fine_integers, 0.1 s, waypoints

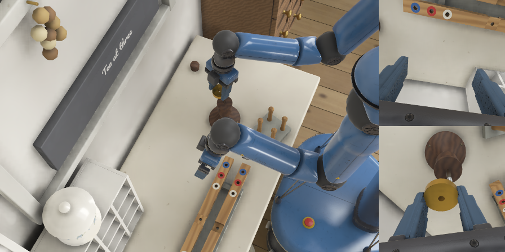R 503 48 857, 5 11 -99, -93 37 -1, 44. L 431 297 897, 25 0 -97, 0 100 0, 94. Base. Camera 157 808 2239, 24 -39 -89, -90 -42 -6
50300,4807,85722,-17035,25097,1000,4406,43064,29656,89725,-51,28919,24,9400,0,0,0

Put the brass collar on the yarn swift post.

48747,4676,84989,-16951,24964,1060,3500,42990,29640,89709,-2,28960,-16,9400,11,-7,-2
